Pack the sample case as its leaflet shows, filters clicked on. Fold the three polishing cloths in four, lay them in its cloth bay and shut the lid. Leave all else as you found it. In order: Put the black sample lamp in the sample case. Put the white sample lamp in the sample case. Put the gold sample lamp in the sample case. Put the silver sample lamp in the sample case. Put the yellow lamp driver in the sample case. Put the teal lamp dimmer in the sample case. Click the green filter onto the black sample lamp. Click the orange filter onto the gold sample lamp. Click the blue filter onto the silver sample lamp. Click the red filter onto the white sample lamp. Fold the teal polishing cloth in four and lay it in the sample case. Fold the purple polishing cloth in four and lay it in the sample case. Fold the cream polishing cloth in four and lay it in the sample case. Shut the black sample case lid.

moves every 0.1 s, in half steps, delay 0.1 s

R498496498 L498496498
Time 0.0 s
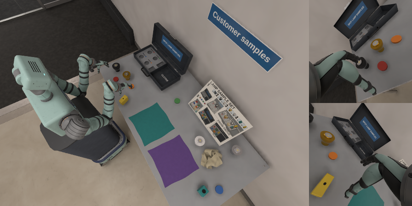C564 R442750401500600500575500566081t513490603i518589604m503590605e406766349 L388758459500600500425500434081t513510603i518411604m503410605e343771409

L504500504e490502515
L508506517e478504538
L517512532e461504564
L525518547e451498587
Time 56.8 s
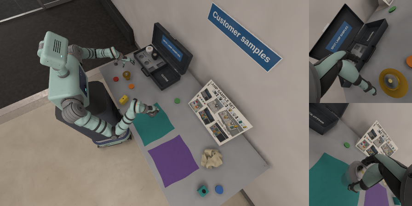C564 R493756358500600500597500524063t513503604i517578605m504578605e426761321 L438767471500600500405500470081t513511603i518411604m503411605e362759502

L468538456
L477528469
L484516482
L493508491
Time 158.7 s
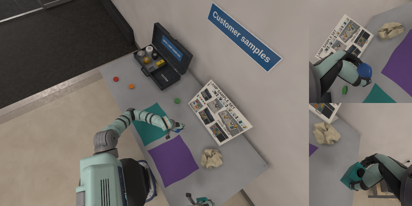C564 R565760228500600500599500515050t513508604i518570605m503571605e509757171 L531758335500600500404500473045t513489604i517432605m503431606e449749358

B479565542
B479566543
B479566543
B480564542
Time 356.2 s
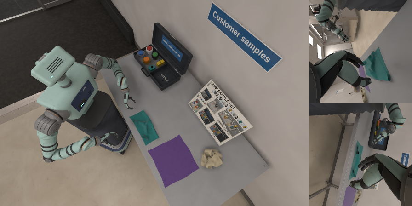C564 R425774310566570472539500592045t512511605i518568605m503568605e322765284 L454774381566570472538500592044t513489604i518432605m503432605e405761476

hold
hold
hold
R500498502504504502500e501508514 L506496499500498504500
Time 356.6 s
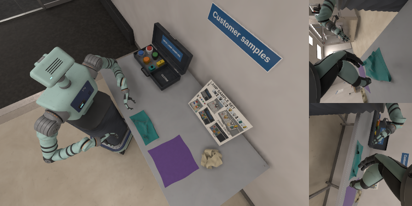C564 R425774309566570472539500592045t512511605i518568605m503568605e322765284 L454774381566570473538500592044t513489604i518432605m503432605e405761476

R500498500508508503500e503516530 L513496495501498508500
R504496500514514505500e509524547 L523496492503496512500
R506496503517520508500e516528558 L529496491502494516500
R506496505519522510500e518526554 L533496489504494519500
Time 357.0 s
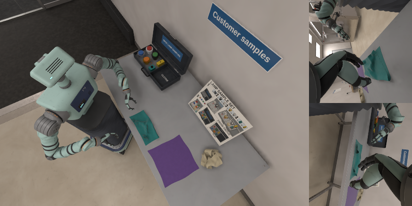C564 R425774310561574473546495589045t512511605i518568605m503568605e324770294 L458774380562575475536502593044t513489604i518432605m503432605e413761474

R508494505521522510500 L533496489504494521500
R510494505521524510500 L532494487502492520500
R510496505521524510500 L530494487504492521500
R509496507521522508500 L528496487504492521500
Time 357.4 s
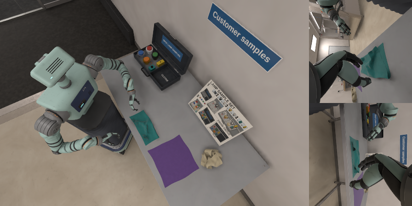C564 R427774311550583475562486578045t512511605i518568605m503568605e329774301 L465774377551584480530504595044t513489604i518432605m503432605e425759469

R509496507521522508500e524512535 L528496487504492521500
R511496507521524510500e528512535 L528496487502494520500
R513496509521524510500e529508515 L526496487502494520500
R515496510519522510500e524504497 L524494486504492521500
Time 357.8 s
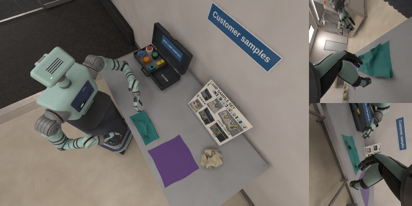C564 R429774313540590482575479562045t512511605i518568605m503568605e334776306 L471774375537591484524507597044t513489604i518432605m503432605e434756465

R515494510521522510500e525502491 L524494486504492521500
R515496510521524508500e525502491 L522496486504492519500
R515496512521524508500e525502491 L520496486502494518500
R515496512521522510500e527502491 L520496486502494520500
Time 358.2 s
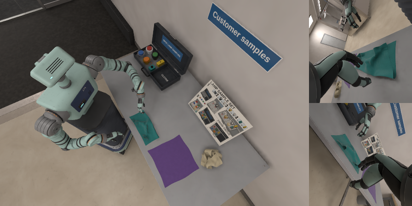C564 R433774315530595490587477544045t512511605i518568605m503568605e340777305 L476774372523597489518507598044t513489604i518432605m503432605e442753460

R517496512521522510500e527500491 L520496486504492521500
R519496512521522508500e529500491 L518496486504492521500
R519496512521524508500e529500493 L518496486504492521500
R519498512521524510500e529500493 L518496486502492520500
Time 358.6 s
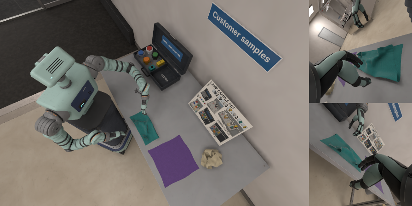C564 R437774318522597501594478525045t512511605i518568605m503568605e346777303 L480774369508599492511507599044t513489604i518432605m503432605e448750455

R519498514521522510500e531500493 L518496486502494518500
R519496514521522508500e529500495 L516498486504494519500
R519496514521524508500e529498495 L514498485504492521500
R521496512521524510500e531496495 L516496486502492520500
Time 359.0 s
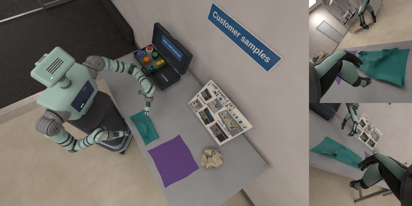C564 R442774321516598514598483505045t512511605i518568605m503568605e353777302 L484774365493600495505506600044t513489604i518432605m503432605e453748449

R521498514521522510500e531496495 L514496485502492520500
R521498514521522508500e529498495 L513498487504492521500
R521498514521522508500e529498495 L513498487504494519500
R521498514521524510500e529496495 L512496485504494519500
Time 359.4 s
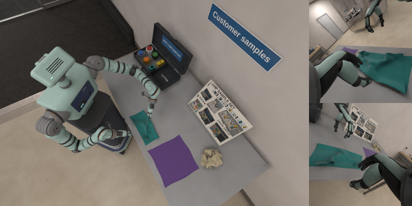C564 R447774325512595527599492485045t512511605i518568605m503568605e360776301 L487774362477597496498503600044t513489604i518432605m503432605e457745444

R521498514519524510500e529494495 L511496487504492519500
R524498517509526507500e532494499 L511498487502490516500
R526502521498528504500e537494508 L509500487501490510500
R531506525492530503500e545492515 L504504484500488498500
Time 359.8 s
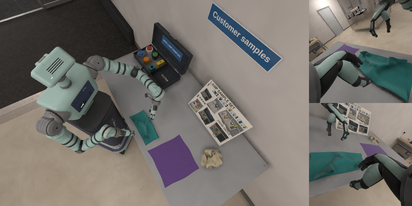C564 R452775329512593534594500466045t512511605i518568605m503568605e367775301 L489774359464593497492501600044t513489604i518432605m503432605e459743439

R537510530488530503500e550490517 L498512480499486488500
R539514532488530503500e557486516 L494520477500484484500
R537520530488530503500e557482512 L490528477500484484500
R535524526488530503500e552482518 L488532479500484484500
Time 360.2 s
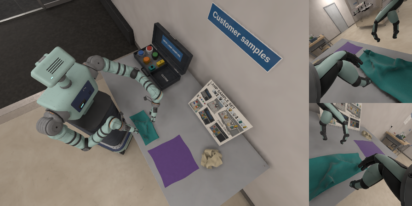C564 R461778335516596523584499445045t512511605i518568605m503568605e379772305 L490779355472596493481502598044t513489604i518432605m503432605e456748439

R532528521490530503500e546482523 L486534480500486484500
R522532516492522503500e530488521 L487534487499490490500
R513534511494514501500e517494514 L489530493
R506528505498508500500 L492522495500498498500
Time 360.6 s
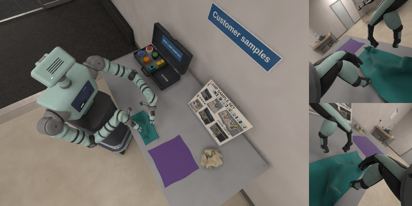C564 R467786339517598512572496430045t512511605i518568605m503568605e385769310 L488787351481598491473504596044t513489604i518432605m503432605e451753438

R502520502 L494514497500500498500
R498510500
hold
hold
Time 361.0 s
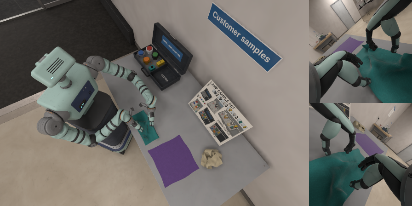C564 R468790340517598511570496429045t512511605i518568605m503568605e385769309 L487790351482598491473504596044t513489604i518432605m503432605e451754438

L498498500
hold
hold
hold
R496496500 L496496500
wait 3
R498502498 L498502498
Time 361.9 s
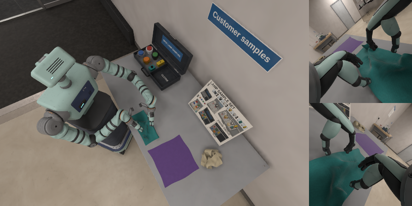C564 R468790340517598511570496429045t512511605i518568605m503568605e385769309 L487790351482598491473504596044t513489604i518432605m503432605e450754438

R498508498 L496508498
R498514498 L496514498
R498518498 L496518498
R496520498 L496518498
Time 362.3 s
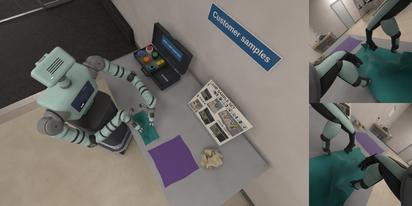C564 R468793339517598511570496429045t512511605i518568605m503568605e385770308 L487793350482598491473504596044t513489604i518432605m503432605e449755437

R498518498 L496516498
R498512498 L496512500
R498506500 L496506500
hold
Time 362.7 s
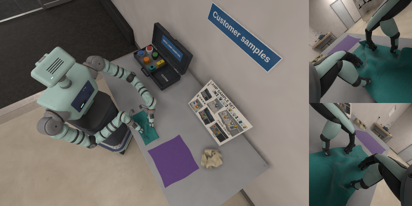C564 R468797339517598511570496429045t512511605i518568605m503568605e384770308 L487797350482598491473504596044t513489604i518432605m503432605e448757437

R498498500
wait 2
R498498500 L498498498
R498500500 L498500500
R498502500 L498500500
R498502500 L498500500
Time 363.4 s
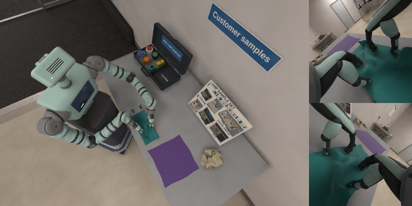C564 R468797339517598511570496429045t512511605i518568605m503568605e384770308 L487797350482598491473504596044t513489604i518432605m503432605e448757437

R498502500 L496502500
L496502500
Rt501503500i500498500m500499500 Lt500497500i500502500m500501500
R500502500t501510499i500494500m500497500 L498502498t501490500i500506500m500503500
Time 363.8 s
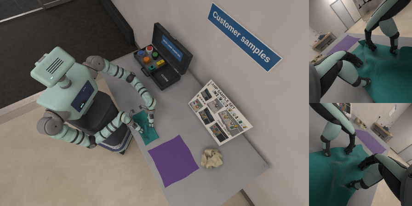C564 R468797339517598512570496429044t512511605i518568605m503568605e384770307 L486798350482598491473504596044t512489604i518432605m503432605e448757436

Rt501516497i500490499m500494499 Lt501484498i500510499m500505499
R498502500498500500500t501518497i500489499m500493499 L498502500t501482497i500510499m500506499
R498502500t501514497i500491498m500492499 Lt501485497i500509499m500507499
R498502500t500504500i500496500 Lt500494499i500505499
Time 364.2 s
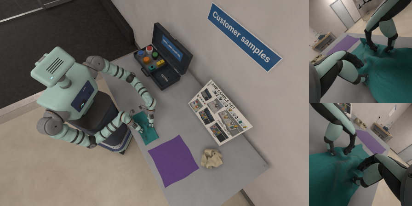C564 R468798339517598511570496429019t513528602i518556604m503562604e384770308 L486798350482598491473504596020t514472602i518443604m503437604e448757436

Rt500499501m500495500 L498502502t500500501i500501500m500504501
Rt499496502 Lt499504502m500503501
hold
R498502500t500497501m500498501 Lt500504501i500499501
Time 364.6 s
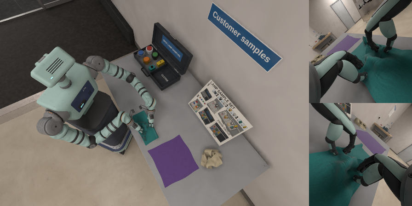C564 R468798339517598510570495429018t513527603i518555604m503559604e384770308 L486798350482598490473505596019t513473603i518444604m503439604e448757436

Rm500498501 L498504502
R498504502
R498504502t500497501i500501501 Lt500502500i500499500
Rt499494501i500504501m500501501 Lt499505501i500497500m500500501
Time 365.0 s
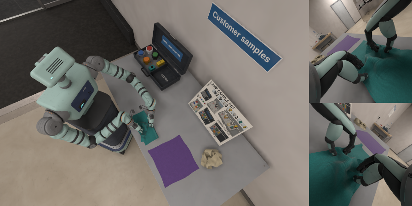C564 R468798339517598510570495429018t513526604i518555605m504558605e384770308 L486798350482598490473505596021t513475603i518444605m503440604e448757436

Rt499492501i500506501m500503501 Lt499507501i500495500m500499501
Rt499491501i500506500m500504501 L498502504t500507501m500498501
R498502502t499490501m500505501 Lt500508501
Rt499490501 Lt500507501
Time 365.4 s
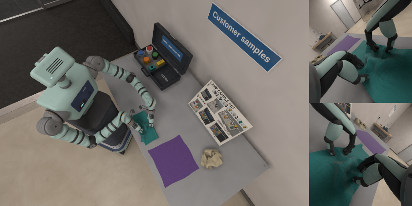C564 R468797339517598511570495429026t513522604i518562605m504560605e384770308 L486798350482598490473505596028t513480604i518439605m503438605e448757436

Rt499490501m500505501 Lt499507501
Rt499491500 Lt499507501m500498501
R498504500t499494500i500498500m500501501 Lt499503500i500501500m500501500
Rt499499500i500499500m500501500 Lt500496499i500502500
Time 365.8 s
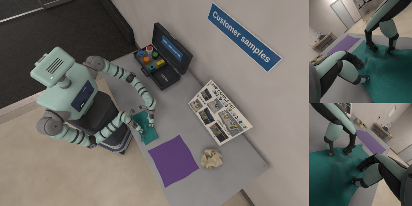C564 R468797339517598511570496429033t513517604i518562605m504562605e384770308 L486798350482598491473504596030t513482604i518439605m503438605e448757436

Rt500508499i500495499m500498500 Lt500489498i500506499m500503499
R498502500t501515497i500492498m500496499 Lt501483496i499509498m500505499
Rt501518496i500491498m500495499
Rm500495499 Lt500493499m500505500
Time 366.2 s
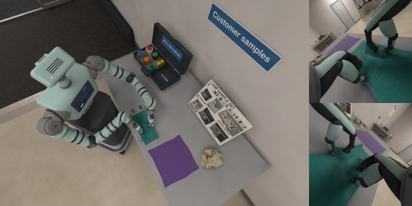C564 R468798339517598511570496429016t514529602i518554604m504560604e384770308 L486798350482598490473504596011t514468601i517447603m503441604e448757436

R498502500t500504500i500498500 L498502502t500502501i500500501m500503500
Rt499497502i500501501 Lt499505502i501498501
R496504502t499495502i500502501m500498501 L496504502t499505502m500502501
Rt499495502i500502501 Lt499504502i500498501
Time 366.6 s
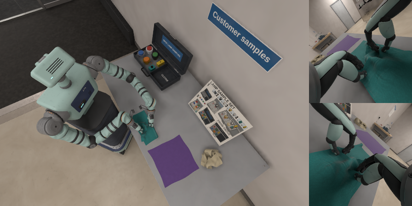C564 R468798339517598510570495429012t513531602i518553604m504558604e384770308 L486798350482598490473505596013t513470603i518446604m503443604e448757436

L498504502t500503501
Rt500497501
Rt500497501i500501501 Lt500503500
Rt500495501i500502501m500499501 Lt500505501i500499500m500500501
Rt500493501i500503500m500500501 Lt500507501i500498500m500499501
Rt500492501i500503500 Lt500507501i500497500m500498501
Rt499492501m499501501 Lt499507501
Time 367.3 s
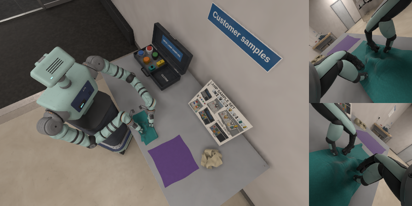C564 R468798339517598510570495429018t513527604i518557605m504558604e384770308 L486798350482598490473505596018t513474604i517444605m503443604e448757436

Rt499492501 L498504502t499507501
Rt499498501i500499500 Lt499500500i500501500m500499501
R498504500t500505499i500495499m500499500 Lt500493499i500505499m500501500
Rt501511497i500491498m500497499 Lt501487497i500509498m500503500
